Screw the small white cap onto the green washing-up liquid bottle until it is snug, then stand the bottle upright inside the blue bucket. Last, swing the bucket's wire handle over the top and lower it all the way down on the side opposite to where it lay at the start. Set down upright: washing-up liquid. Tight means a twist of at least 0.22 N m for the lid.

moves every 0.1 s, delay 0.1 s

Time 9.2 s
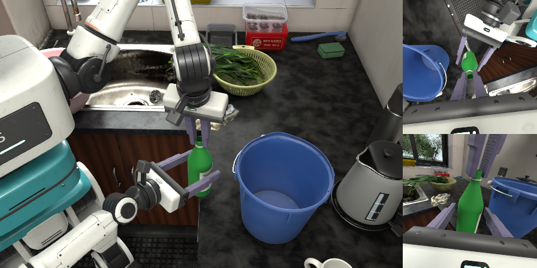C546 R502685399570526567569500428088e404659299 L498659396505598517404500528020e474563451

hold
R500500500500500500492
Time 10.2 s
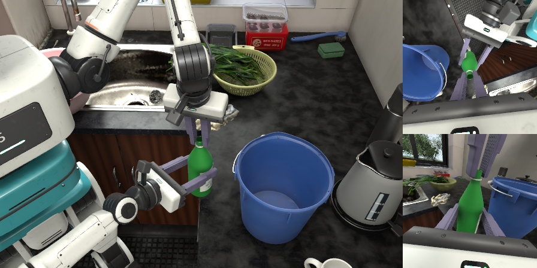C546 R502685399569526567570500428064e404659299 L498659396505598517404500528020e474563451

hold
hold
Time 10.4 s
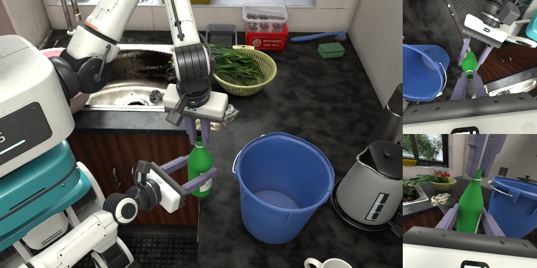C546 R502685399569526567570500428064e404659299 L498660396505598517404500528020e474563451

hold
hold
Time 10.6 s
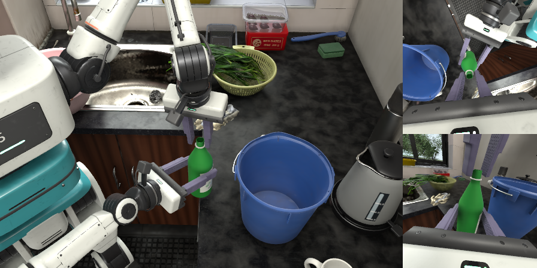C546 R502686399569526567569500428064e404659299 L498660396505598517404500528043e474563451

R499497501
L500499500
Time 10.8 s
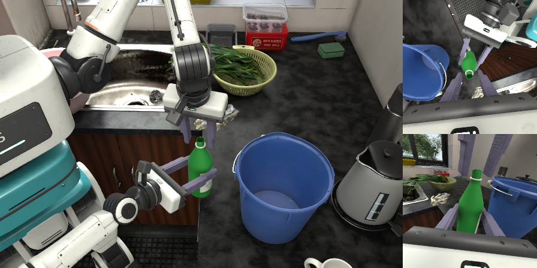C546 R502685399569526567569500428064e404659299 L498659396505598517404500528049e474563451

L500495500
L501491502
